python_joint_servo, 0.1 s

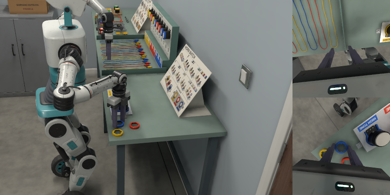R joints 114 108 -120 137 80 -91 -97, 247 -406 16, -1 0 -100, 80 60 0, 53. L joints 137 47 -126 130 -65 73 -118, 330 194 131, 0 0 -100, -13 -99 0, 60. Torso joints 343. Base. Camera -80 -1683 937, 30 81 -50, 95 -32 5
right.servo_j([1.989, 1.893, -2.093, 2.390, 1.397, -1.585, -1.689])
right.gripper.move(0.053)
left.servo_j([2.388, 0.823, -2.202, 2.269, -1.138, 1.271, -2.067])
left.gripper.move(0.060)
torso.move(0.343)
base.move(0.000, 0.000, 0.000)

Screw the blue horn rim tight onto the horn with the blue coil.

right.servo_j([2.001, 1.888, -2.043, 2.396, 1.442, -1.630, -1.693])
right.gripper.move(0.043)
